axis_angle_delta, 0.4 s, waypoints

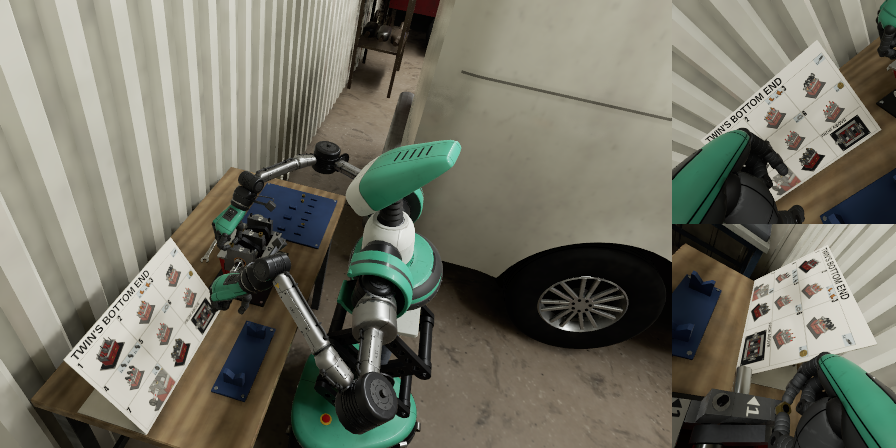R 517 46 176, 0 -1 -100, 38 93 -1, 2, tips 18 34 106, 18 58 108, 7 44 71, -10 40 63, -21 39 57. L 381 340 281, -1 1 -100, -100 1 1, 22, tips 15 -21 124, 15 -72 125, 6 -43 74, -10 -40 66, -21 -39 60. Base. Camera 96 935 1112, 9 -77 -63, -96 -23 14

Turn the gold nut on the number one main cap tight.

right position: -0.1 -0.2 0.0; rotation: 0.00 -0.01 -1.00 45.5; gripper: 0.0; thumb: 0.2 1.5 -0.8; index: 0.3 -1.6 -1.0; middle: 0.0 0.0 -0.4; ring: 0.0 0.0 -0.4; little: 0.0 0.0 -0.3
left position: 0.0 0.0 0.0; thumb: 0.0 0.0 0.0; index: 0.0 0.0 0.0; middle: 0.0 0.0 -0.1; ring: 0.0 0.0 0.0; little: 0.0 0.0 0.0
base: 0.0 0.0 0.0
